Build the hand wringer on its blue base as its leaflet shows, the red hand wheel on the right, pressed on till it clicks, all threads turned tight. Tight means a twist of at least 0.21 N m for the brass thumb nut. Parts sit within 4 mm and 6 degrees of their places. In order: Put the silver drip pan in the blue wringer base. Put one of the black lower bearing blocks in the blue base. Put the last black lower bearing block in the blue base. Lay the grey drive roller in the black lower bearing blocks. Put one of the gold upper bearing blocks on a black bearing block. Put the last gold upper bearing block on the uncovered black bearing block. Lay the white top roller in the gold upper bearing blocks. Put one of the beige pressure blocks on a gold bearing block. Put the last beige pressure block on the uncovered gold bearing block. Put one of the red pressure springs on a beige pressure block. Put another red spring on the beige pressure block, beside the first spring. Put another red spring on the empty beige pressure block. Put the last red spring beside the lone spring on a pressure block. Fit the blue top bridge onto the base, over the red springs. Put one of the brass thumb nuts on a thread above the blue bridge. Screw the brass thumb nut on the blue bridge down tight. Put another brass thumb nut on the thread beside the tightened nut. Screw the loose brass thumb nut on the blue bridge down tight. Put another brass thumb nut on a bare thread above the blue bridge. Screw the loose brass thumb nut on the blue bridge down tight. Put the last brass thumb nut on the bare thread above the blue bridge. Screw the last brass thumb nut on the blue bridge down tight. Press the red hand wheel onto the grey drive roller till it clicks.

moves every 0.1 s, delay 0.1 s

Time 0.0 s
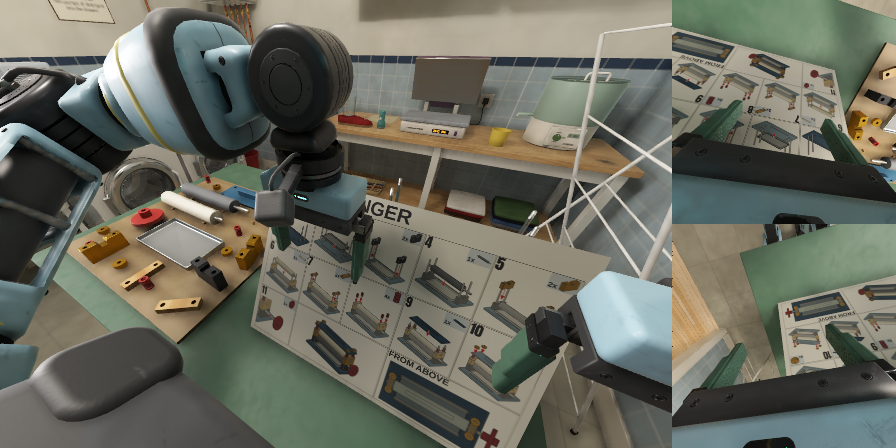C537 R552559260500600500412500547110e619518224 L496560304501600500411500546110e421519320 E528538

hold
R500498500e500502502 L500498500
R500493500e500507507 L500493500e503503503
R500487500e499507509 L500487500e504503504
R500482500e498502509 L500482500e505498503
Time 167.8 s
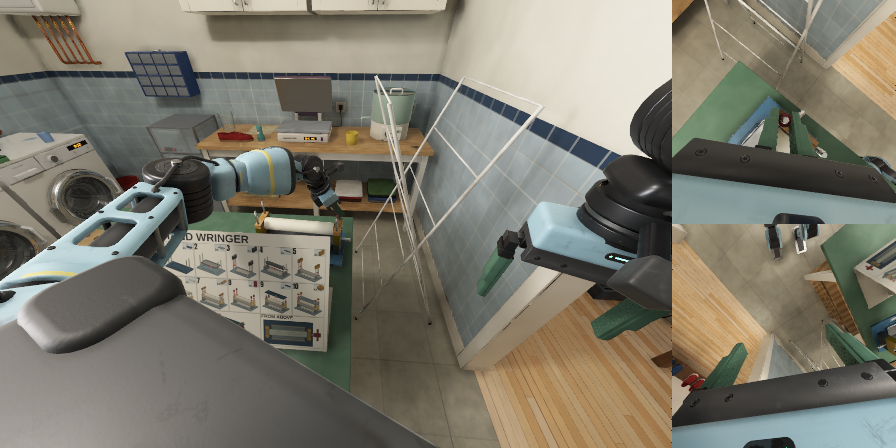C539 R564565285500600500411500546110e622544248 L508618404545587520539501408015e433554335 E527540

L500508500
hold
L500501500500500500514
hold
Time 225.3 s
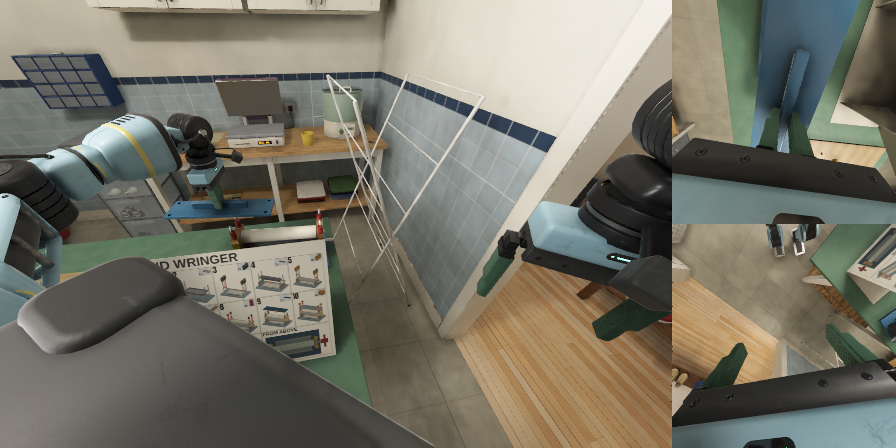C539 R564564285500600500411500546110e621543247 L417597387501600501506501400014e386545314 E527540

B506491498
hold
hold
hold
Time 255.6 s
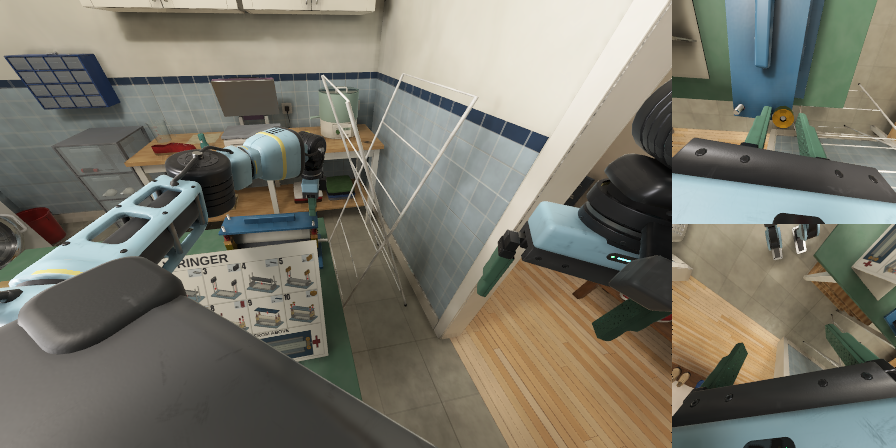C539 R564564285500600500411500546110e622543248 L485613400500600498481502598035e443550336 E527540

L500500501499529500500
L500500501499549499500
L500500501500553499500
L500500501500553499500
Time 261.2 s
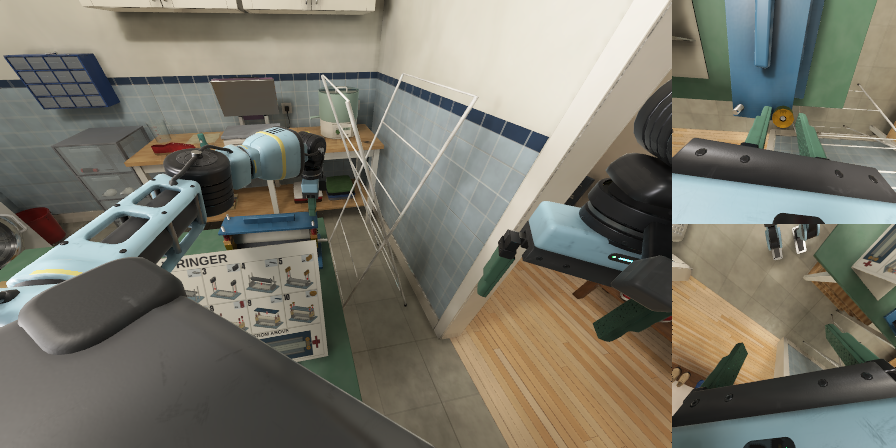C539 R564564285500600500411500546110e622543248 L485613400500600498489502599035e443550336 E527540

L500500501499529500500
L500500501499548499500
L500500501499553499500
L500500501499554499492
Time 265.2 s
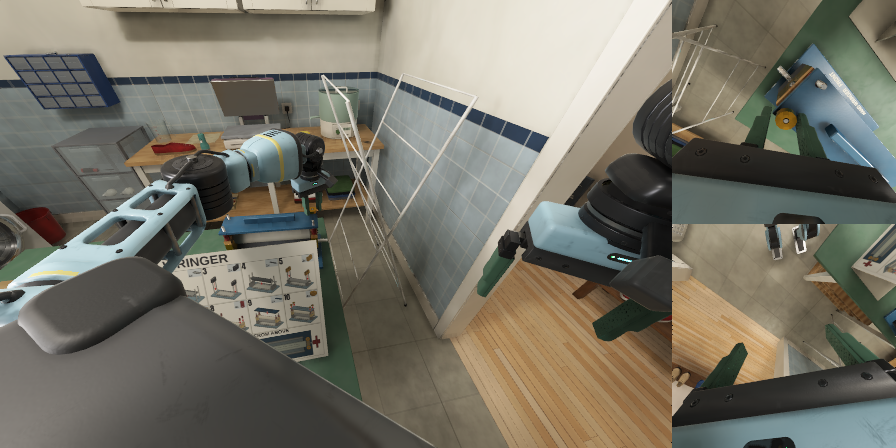C539 R564564285500600500411500546110e622543248 L485613400502600499427500432035e442552336 E527540

L500500500501447500500
L499500500501448501500e499496500
L500500500501448501500
L501500500501448501500
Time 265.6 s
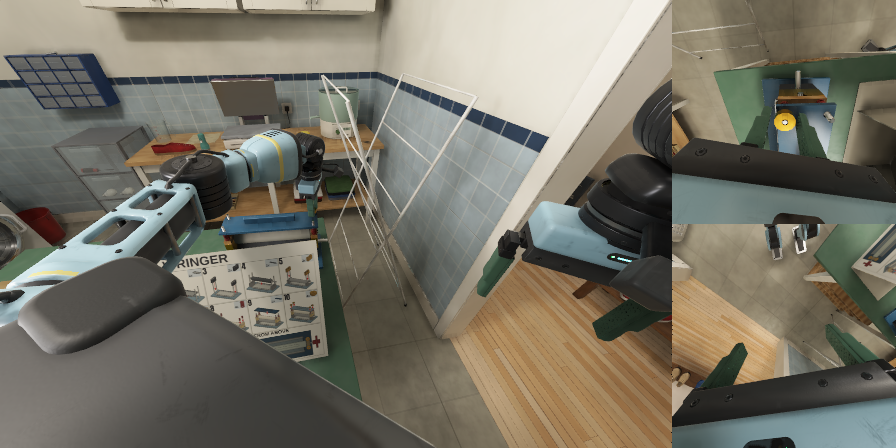C539 R564564285500600500411500546110e622543248 L485613400501600499496499400035e441551336 E527540

L500501500500448501500
L499500500501448500500
L500500500501447500500
L499500500501448501500
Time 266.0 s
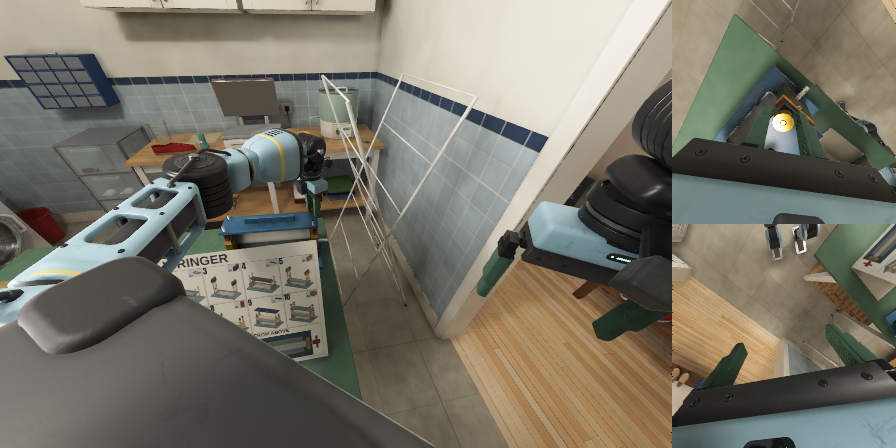C539 R564564285500600500411500546110e622544248 L485613400501600500567499426035e441551336 E527540

L500500500500448501500
L500500500500448501500
L500500500501447501500
L500500500501447501500
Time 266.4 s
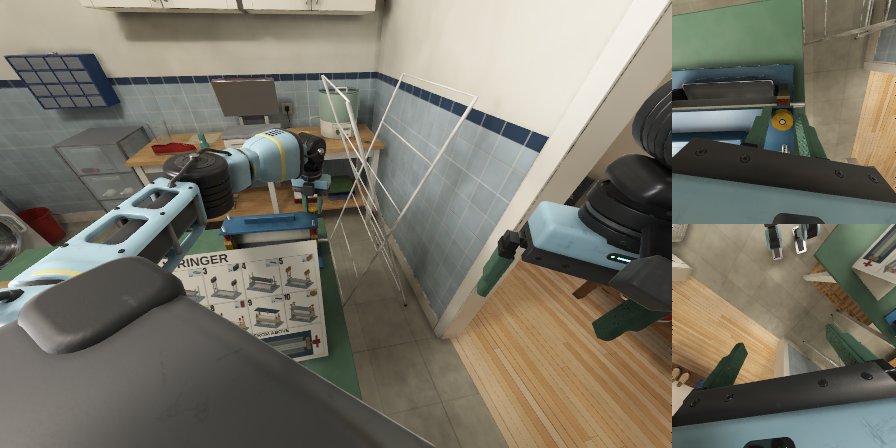C539 R564564285500600500411500546110e622543248 L485613400500600499600500493035e443551336 E527540

L500500500501448500500
L500500499501448500500
L500500499501448501500
L500500500500448501500e503496500
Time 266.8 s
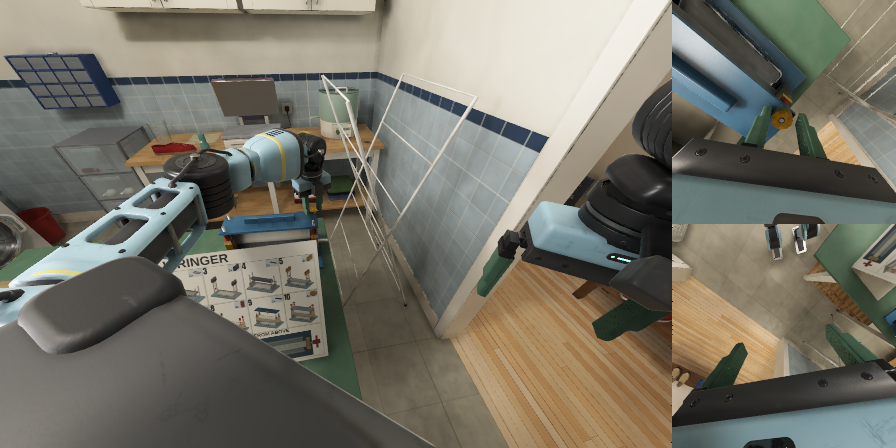C539 R564564285500600500411500546110e622543248 L485613400500600499576501565035e442551336 E527540

L500500500500448501500
L500499500501447501500
L501499500501447500500
L500500500501455500484
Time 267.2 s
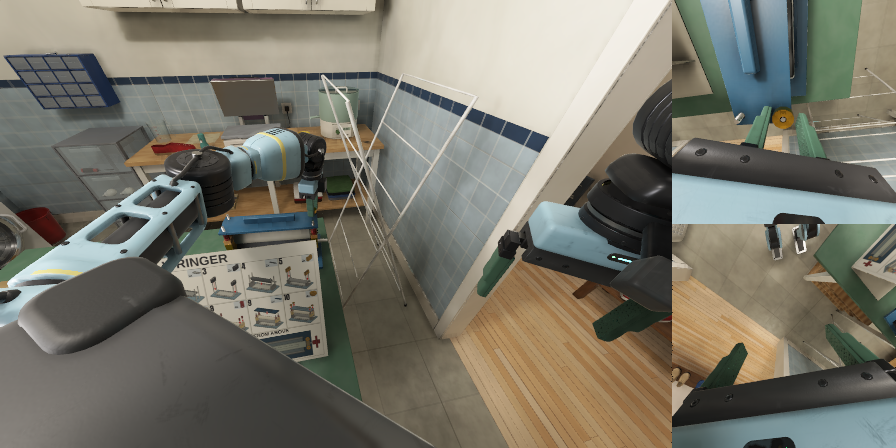C539 R564564285500600500411500546110e622543248 L485613400500600498508502600035e443550336 E527540

L500501500500491500500
L500500500499530500500
L500500501499549500500
L500500501499553499500
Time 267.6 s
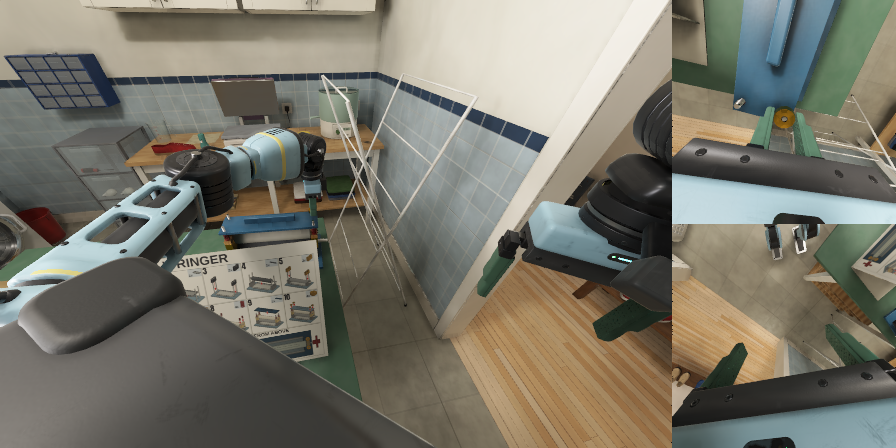C539 R564564285500600500411500546110e622543248 L485613400500600498501502600027e443550336 E527540

L500500501499553499500
L500500502499553499490
L500500502499554499500
L500500503500554499500
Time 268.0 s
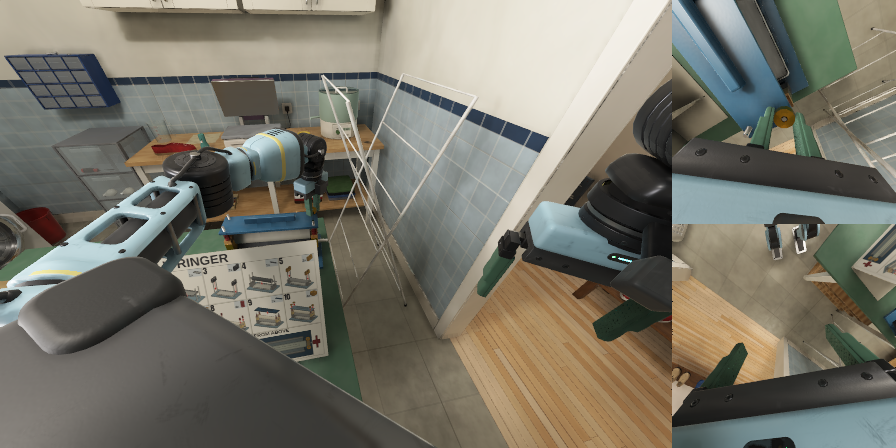C539 R564564285500600500411500546110e622543248 L485613400500600498563502578027e443551337 E527540

L500500503500553499500
L501500503500553499500
L501500504500553499500
L502500504500554499500
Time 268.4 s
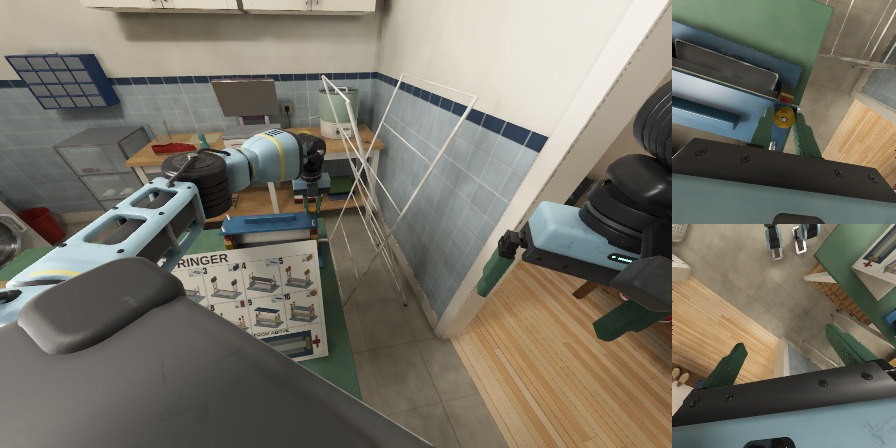C539 R564564285500600500411500546110e622543248 L484613400500600499599501511027e442551337 E527540

L502500504500554499500
L503500504500554498500
L503500503500553498500
L504500503500553498500
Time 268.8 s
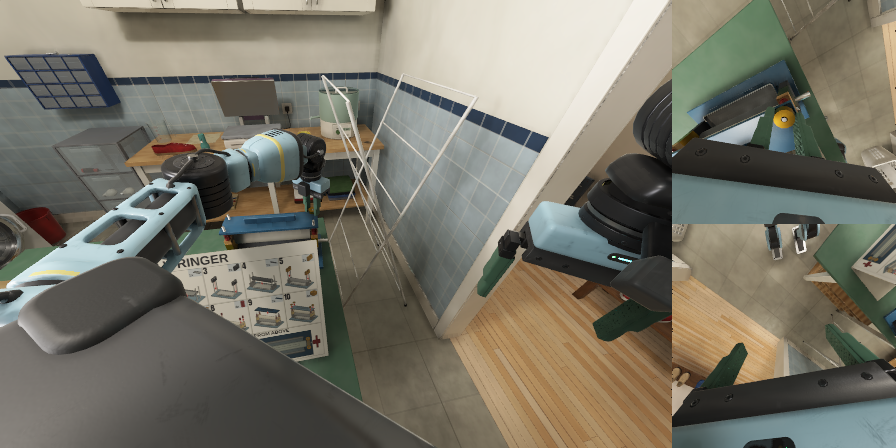C539 R564564285500600500411500546110e623543248 L484613400499600499579500438027e442551337 E527540

L504500503500554498500
L504500502500554498500
L504500502499553498500
L504500502499554498500
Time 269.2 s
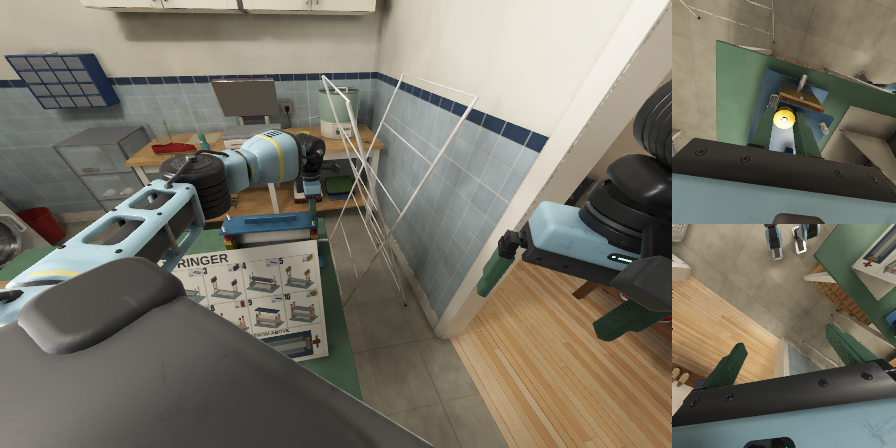C539 R564564285500600500411500546110e623543248 L484613400500600500513500401027e441552336 E527540

L504500501499554498500
L504500501499554498500
L504500500498554498500
L504500500498553499500
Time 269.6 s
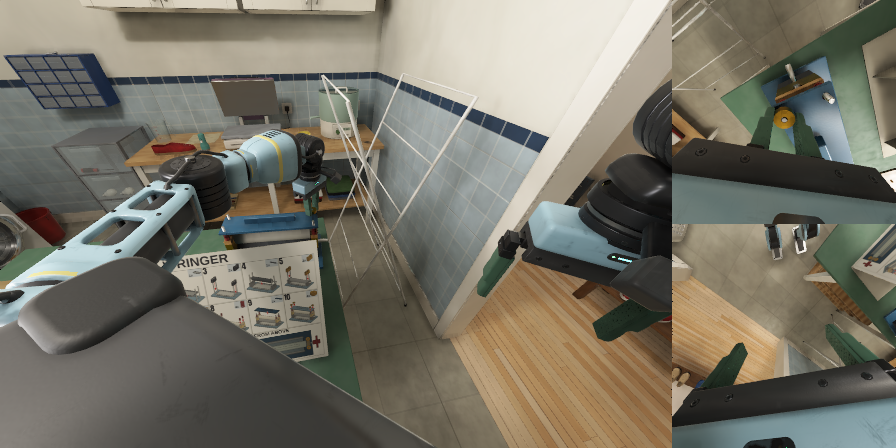C539 R564564285500600500411500546110e623543248 L484613400501600500440500420027e441552336 E527540

L504500500499553499500e505497500
L504500500499554499500
L503500500499554499500
L503500499499546499510
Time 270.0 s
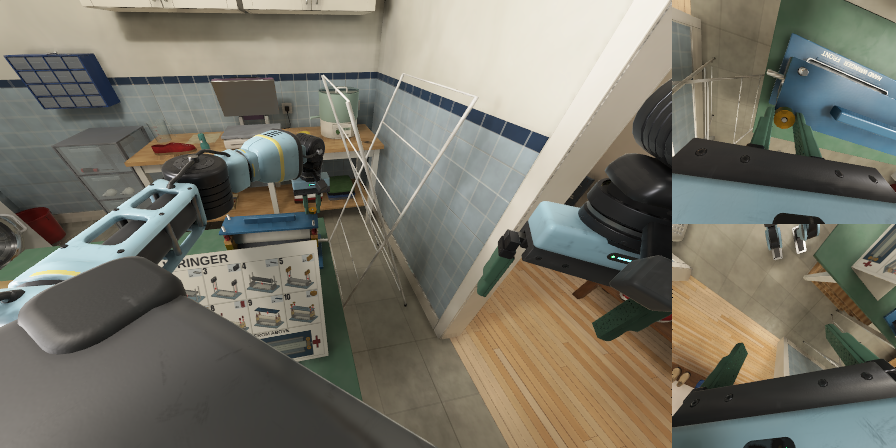C539 R564564285500600500411500545110e623543248 L484614400501600499401501485027e442552336 E527540

L503500499499510499508
L501500500500472500500
L500500501501452500500
L500500500501448500500
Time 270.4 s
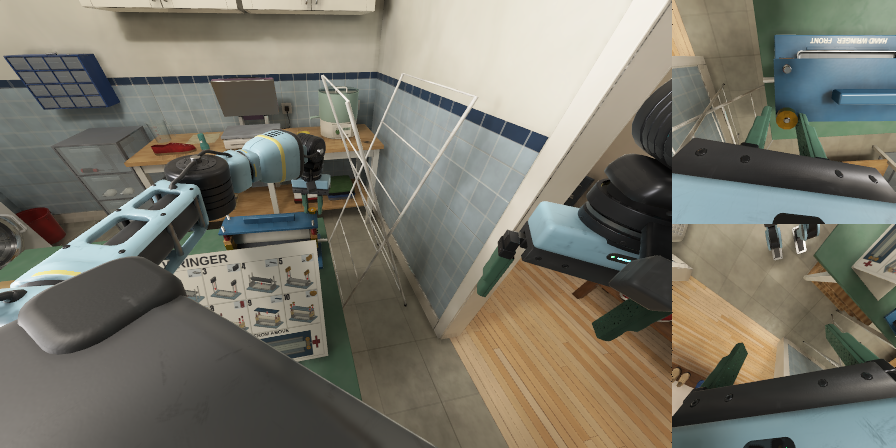C539 R564564285500600500411500546110e622544248 L485614400501600498400501502035e443552336 E527540

L500500500501448501500
L499500500500451501500
L500499500500469500500
hold
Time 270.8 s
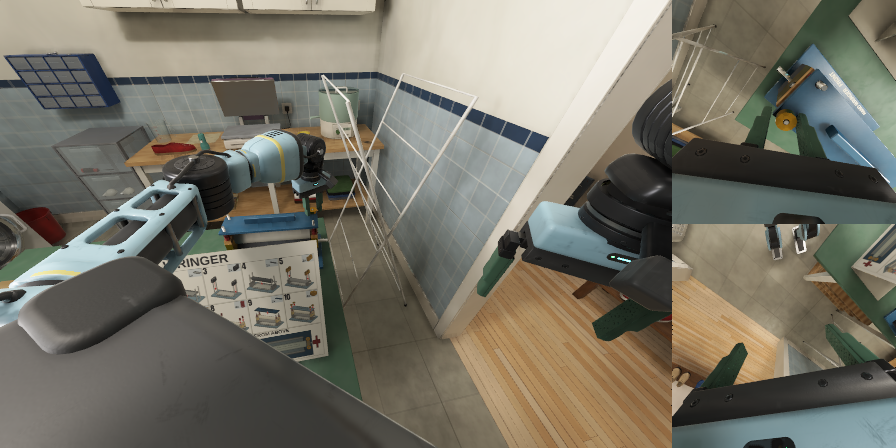C539 R564564285500600500411500546110e622543248 L485614400501600499426500433035e442552336 E527540

L500500500500498500500
hold
hold
L500500500501479500500
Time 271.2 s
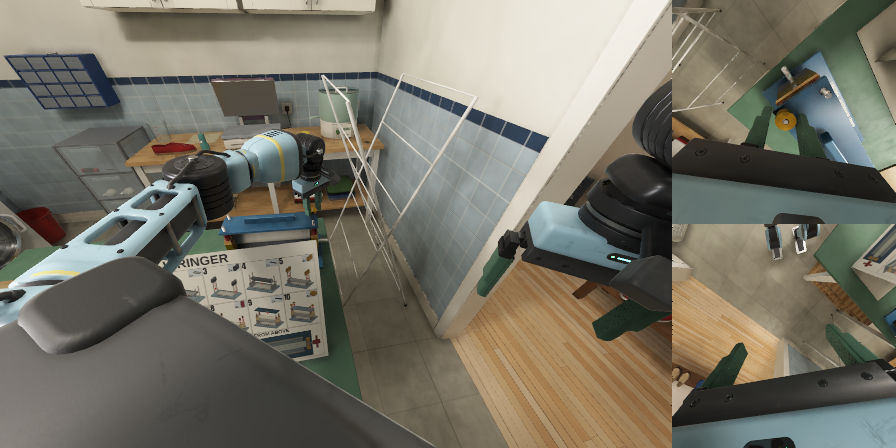C539 R564564285500600500411500546110e622543248 L485614400502600499433500426035e442552336 E527540

L500500500501457501500
L500500500501449501500
L500500500501448501500
L500500501501448500500
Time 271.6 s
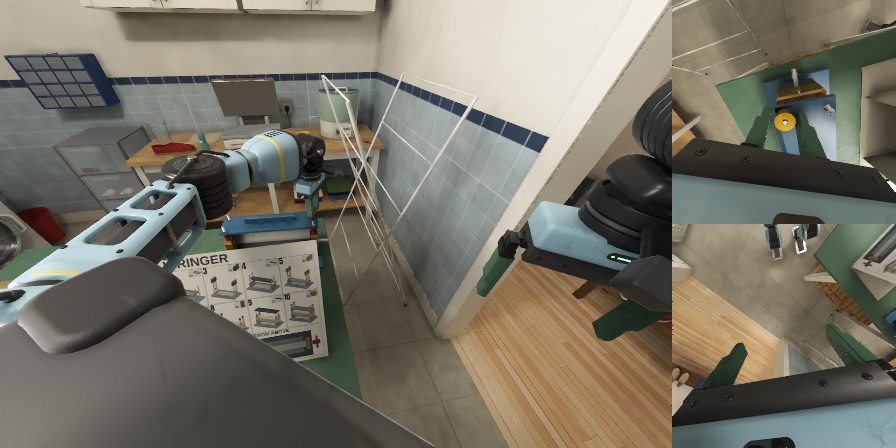C539 R564564285500600500411500546110e622543248 L485614400501600500486500401035e441552336 E527540

L500500500501448500500
L500500500500448500500e501496500
L500500500500447501500
L500499500501447501500
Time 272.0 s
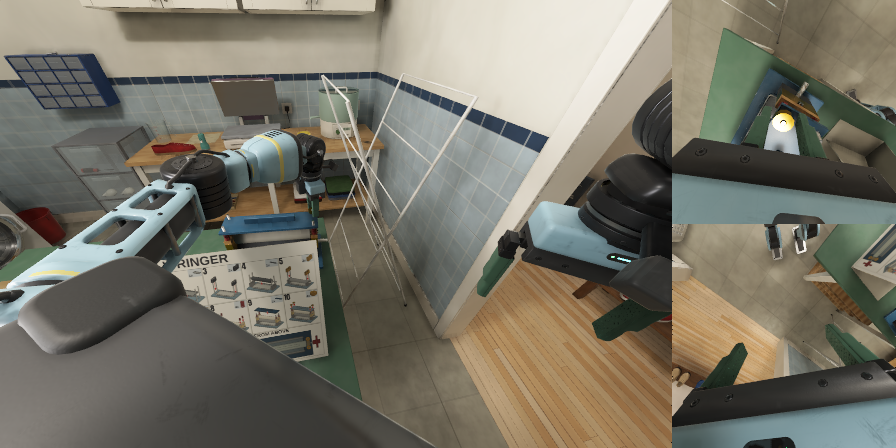C539 R564564285500600500411500546110e622544248 L485614400501600500551499414035e441551336 E527540

L500500500501448501500
L499500500501448501500
L500500500501448501500
L500500500501448500500
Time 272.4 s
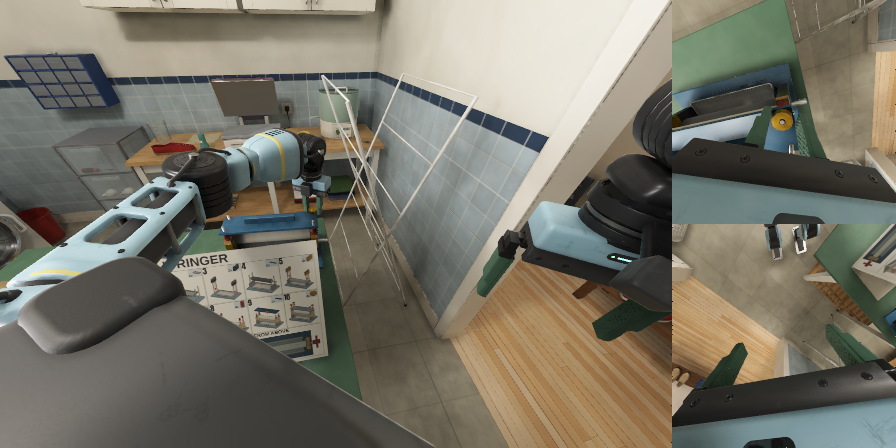C539 R564564285500600500411500546110e622543248 L485613400500600500597500475035e442551336 E527540

L500500500501448500500
L499500500500447501500
L500500500500447501500
L500500500501448501500
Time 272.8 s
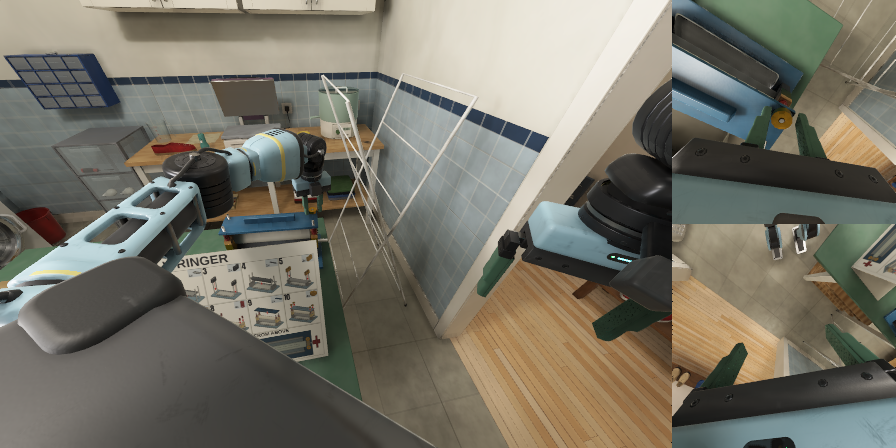C539 R564564285500600500411500546110e622543248 L485613400500600499587501550035e443551336 E527540

L500500499501448501500
L500500499501448500500
L500500500501448500500
L500500500500448501500
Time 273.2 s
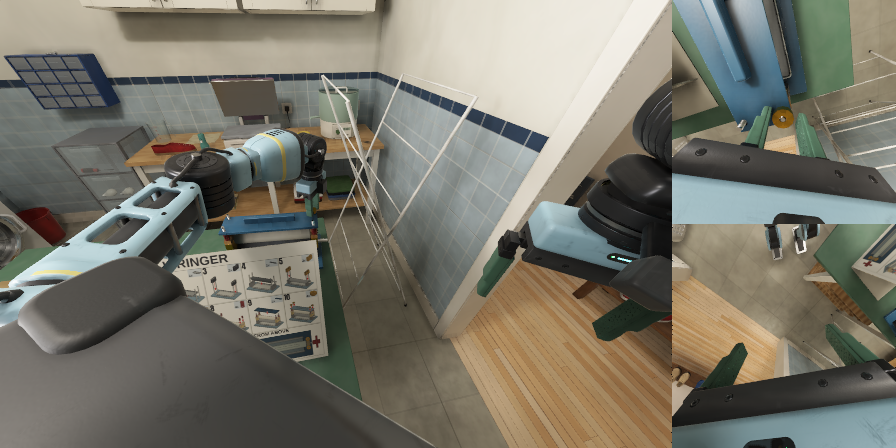C539 R564564285500600500411500546110e622543248 L485613400500600499527501596035e443551336 E527540

L500500500500451501500
L501500500500469500500
hold
L500501500500498500500
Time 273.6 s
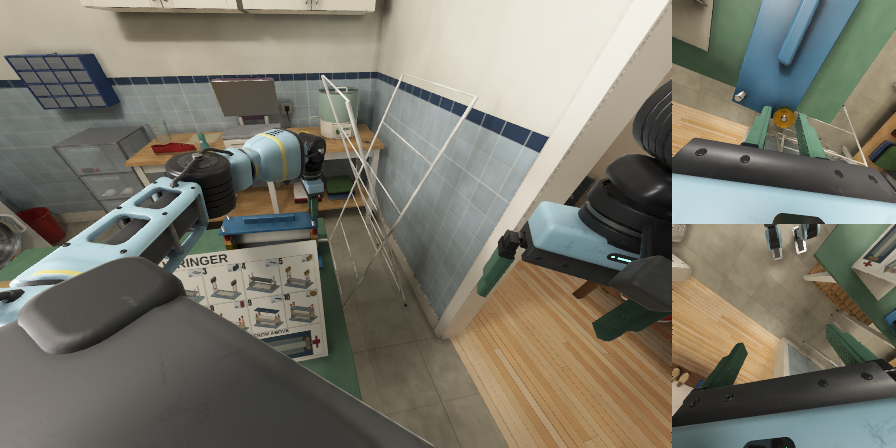C539 R564564285500600500411500546110e622543248 L485613400500600498463502593035e443551336 E527540

hold
L500500500
L500499500500504500484
L500500500500522499500
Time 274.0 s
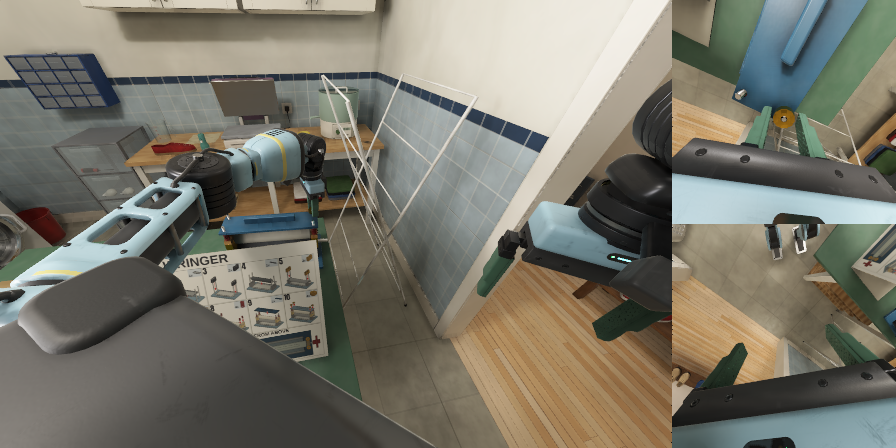C539 R564564285500600500411500546110e622543248 L485614400500600498462502592035e444551336 E527540

L500500500500542499500e499497500
L499500500499552499500
L499500501499553499500
L499500501499554499492
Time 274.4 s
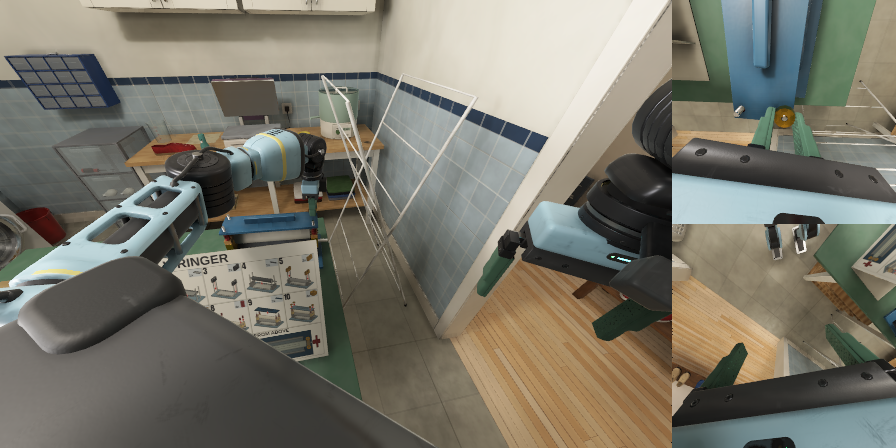C539 R564564285500600500411500545110e622543248 L485614400500600498512502599025e443551337 E527540

L499500502499554498500
L500500502499554498500
L500500503499554498500
L500500503499554499500
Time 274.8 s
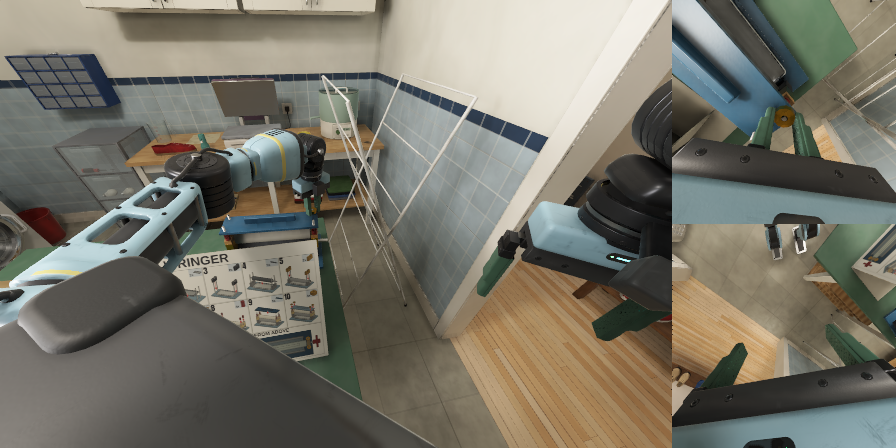C539 R564564285500600500411500546110e622544248 L485614400500600497579501562025e443551337 E527540

L501500504500553498500
L501500504500554498500
L502500504500554498500
L502500504500554497500
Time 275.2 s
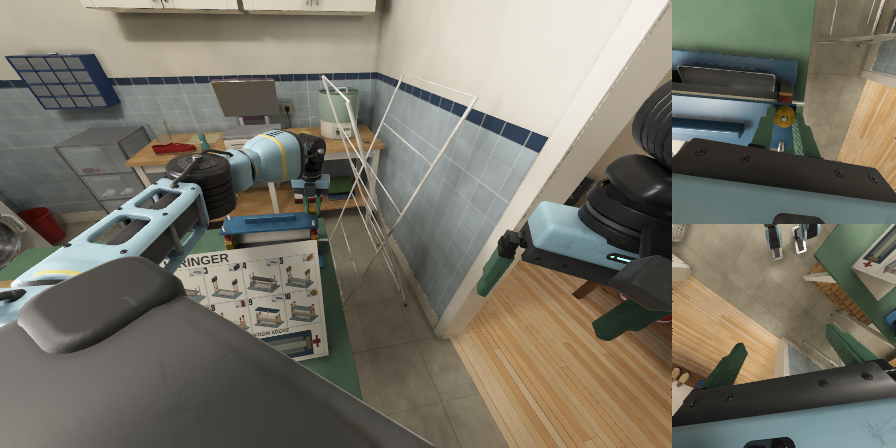C539 R564564285500600500411500546110e623544248 L484614400500600497599500487025e444552337 E527540

L503500504500554497500
L504500503500553497500
L504500503499554497500
L504500503499554497500
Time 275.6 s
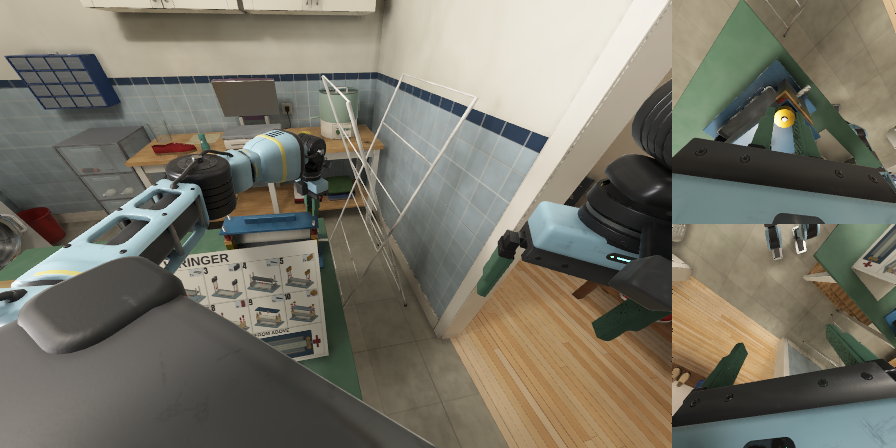C539 R564564285500600500411500546110e623544248 L484614400499600497561499421025e443552337 E527540

L505500502499554497500
L505500502499554497500
L505500501498554497500
L505500501498554497500
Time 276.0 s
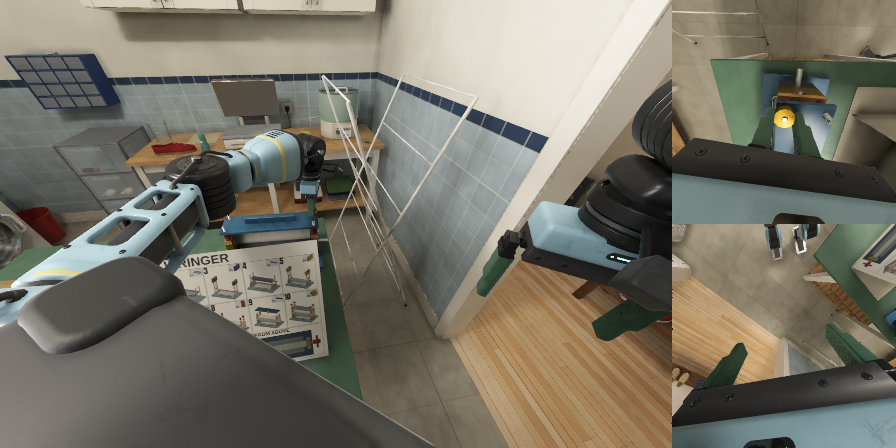C539 R564564285500600500411500546110e623544248 L484614400499600498487498401025e443552337 E527540

L505500500498554498500
L505500500498554498500
L504500499498555498500
L504500499498554498500
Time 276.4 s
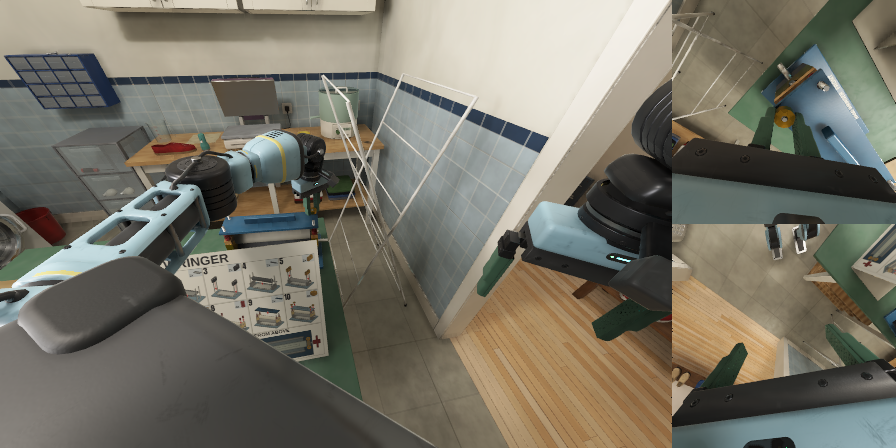C539 R564564285500600500411500546110e623544248 L484614401499600498420498439025e443553336 E527540

L504500499498550498500
L503500499499532499500
L503500499499513499500
hold
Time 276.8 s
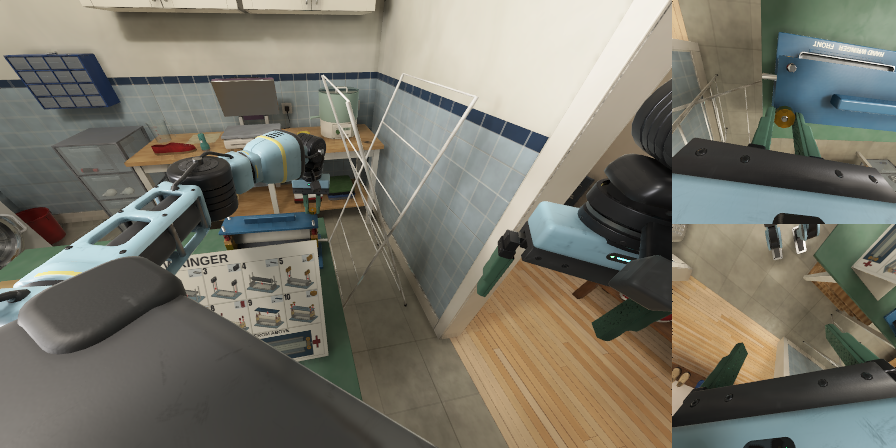C539 R564564285500600500411500546110e622544248 L484614401499600498400499500025e444553336 E527540

hold
L502500498500512499500
L502500498499521499500
L502500498499516499500
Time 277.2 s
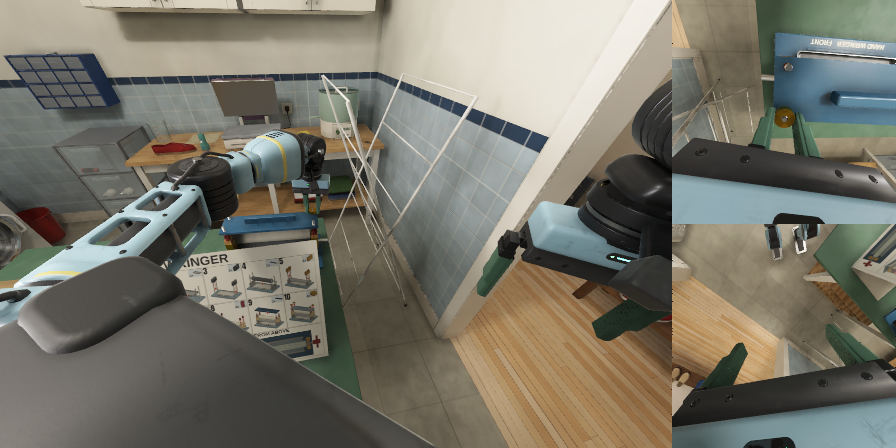C539 R564564285500600500411500546110e622543248 L484614401500600498400500509025e443553336 E527540

hold
L502500499499503500500
hold
hold
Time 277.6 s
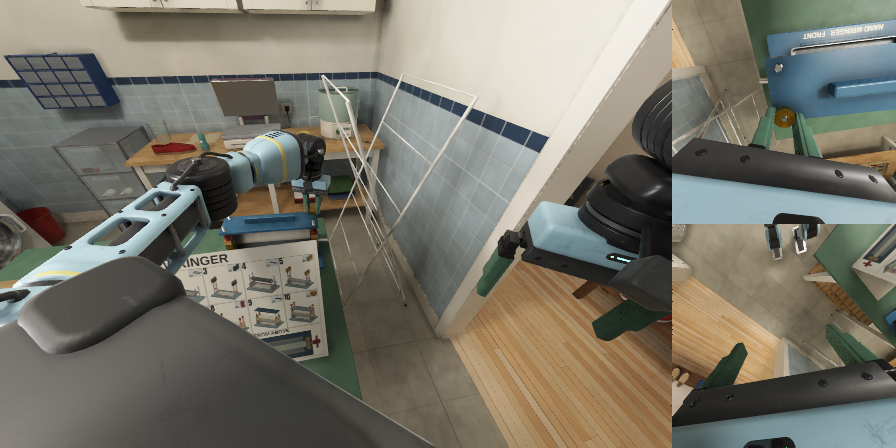C539 R564564285500600500411500546110e622544248 L484614401500600498402500522025e444553336 E527540

L501500499500501500515
L500500500
hold
hold
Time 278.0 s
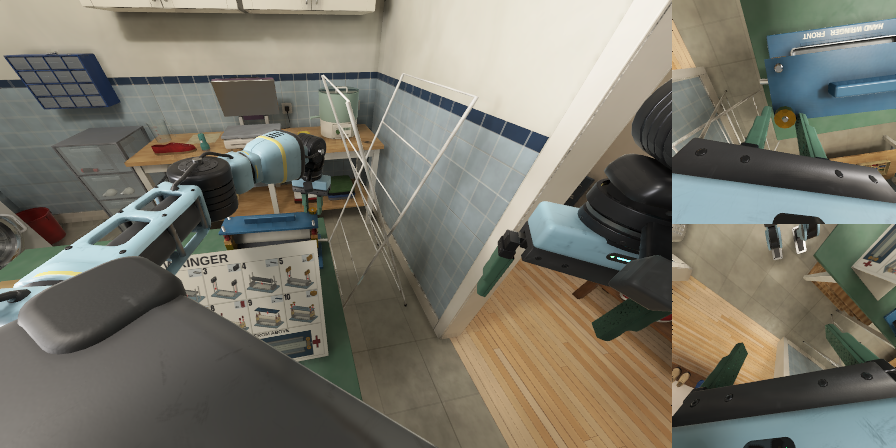C539 R564564285500600500411500546110e622544248 L484614401500600498403500523040e444553336 E527540

hold
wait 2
L495490497500501500500
L488481493e478487500
L474479486e458484497
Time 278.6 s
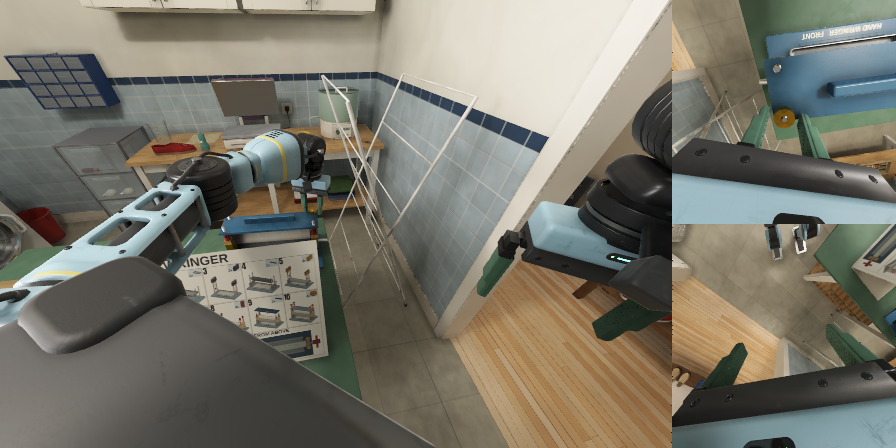C539 R564564285500600500411500546110e622544248 L484613400500600498403500524040e442552336 E527540

L461483479499498499500
L452488475499496499500
L450491473499494500500
L450495472499493500500
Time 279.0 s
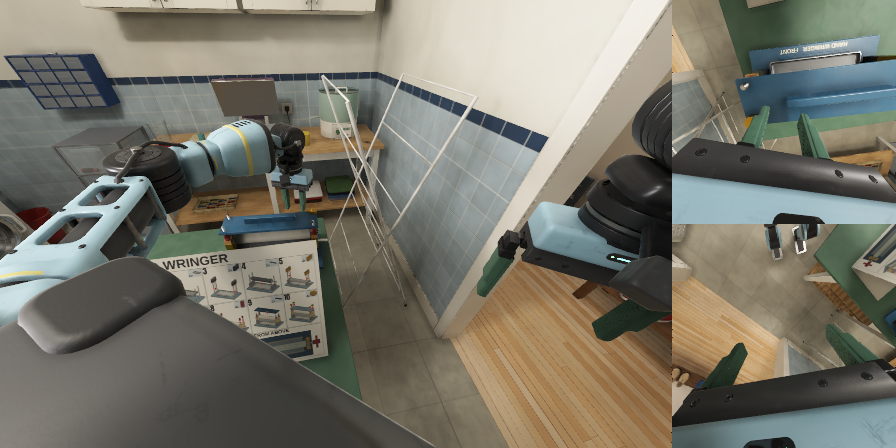C539 R564564285500600500411500546110e622544248 L469605392500600498402501521040e420547333 E527540

L450497472500493500500
L450498472500493500500
L450498472499493500500
L450498472499493500500
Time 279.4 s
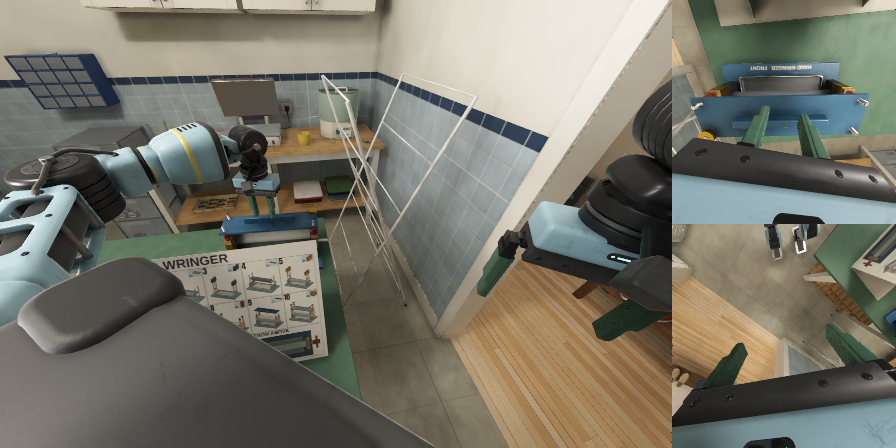C539 R564564285500600500411500546110e622544248 L447603381500600499401500511040e397547322 E527540

L450499472499493500500
L450499473499493500500
L450500472500493500500
L451501472500493500500
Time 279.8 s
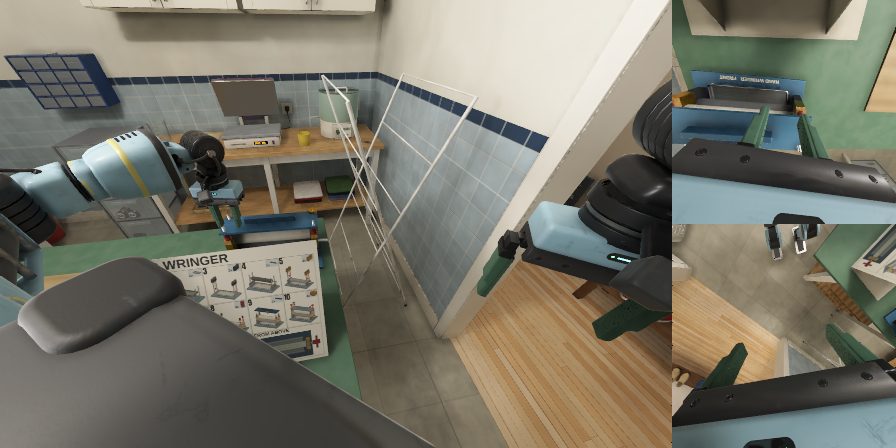C539 R564564285500600500411500546110e622544248 L426602369500600498400500501040e381548307 E527540

L451501471500492500500
L452502471499492500500
L452504471499492500500e480505457
L453506471500492500500e484507459
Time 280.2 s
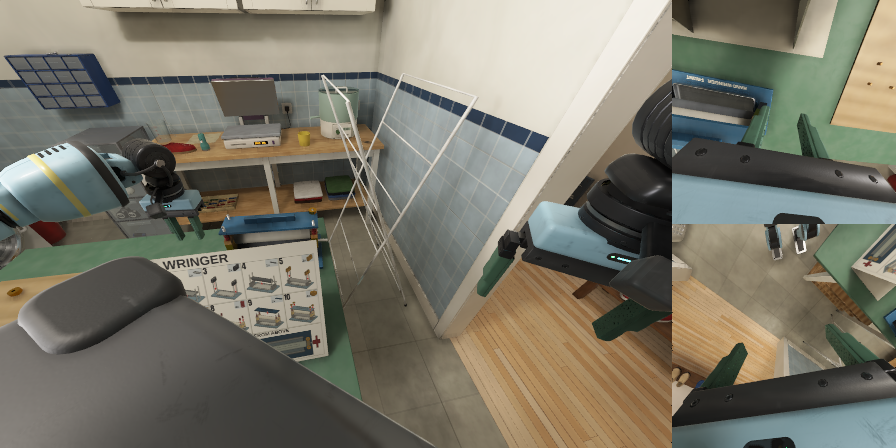C539 R564564285500600500411500546110e622544248 L404603357501600499401501489040e369549288 E527540

L453508469500491500500e486506457
L454510469500491500500e489503458
L454512468500490500500e492503460
L456516468500490501500e494503460
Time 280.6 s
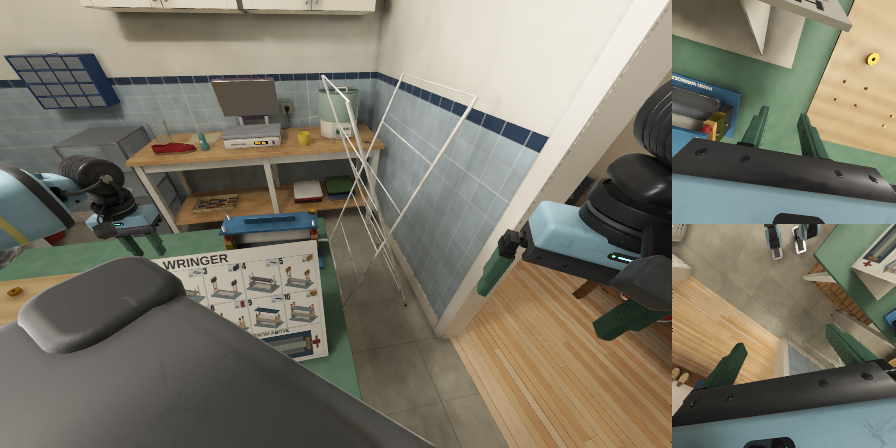C539 R564564285500600500411500545110e622543248 L384606344501600499403501477040e363551270 E527540

L458518467500490500500e496503462
L460522467500489500500e498503465
L462526466500489501500e500503467
L466530467500489501500e502505470
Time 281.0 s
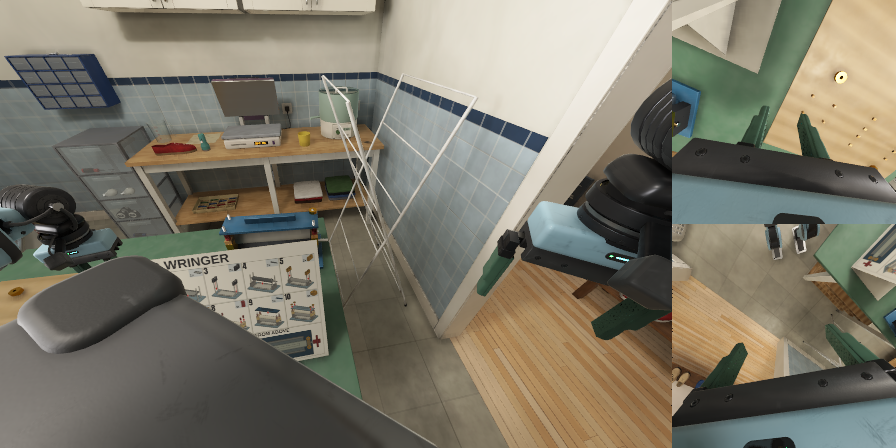C539 R564565286500600500411500545110e623544248 L366614331501600499408501462040e361553254 E527540

L469533467500488500500e503506474
L471536468500488500500e503508478
L472537470500489501500e503510482
L476540475500490501500e503512488
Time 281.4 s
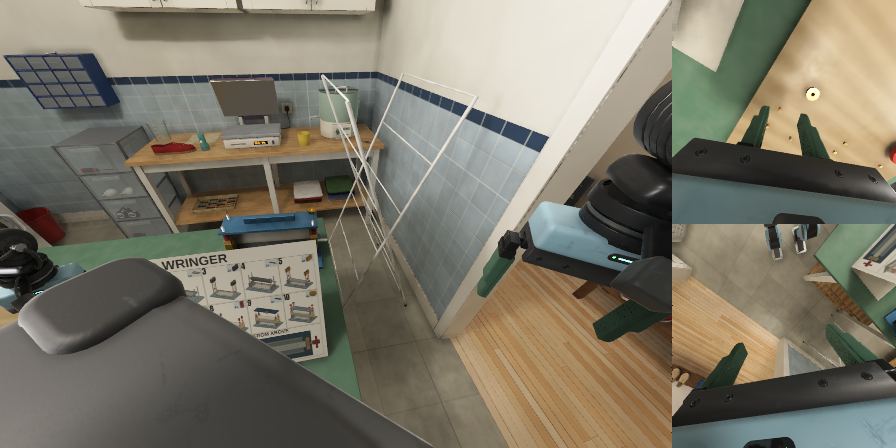C539 R564564285500600500411500546110e622543248 L351628316501600499416500446040e362555242 E527540

L481540480500491500500e502512495
L489532488501493500500e501510499
L495522494500496501500e501509501
L498511498e501506501
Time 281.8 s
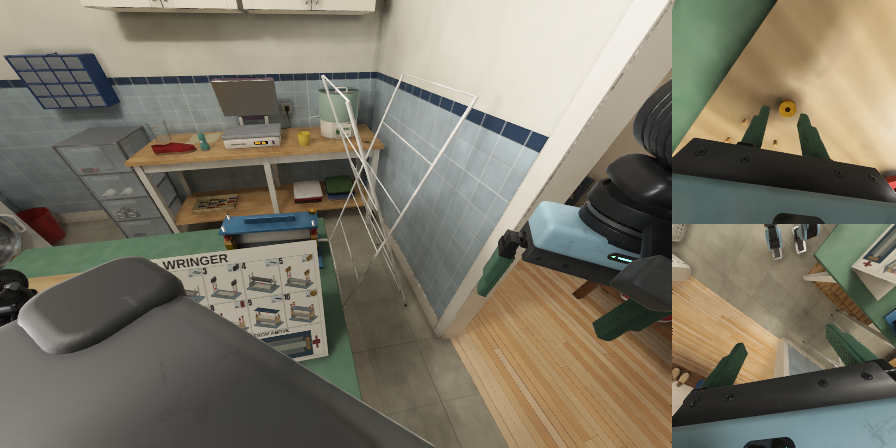C539 R564564285500600500411500545110e622543248 L343644308501600500423501436040e363560239 E527540

L500503500500500500500e500502501
hold
hold
hold
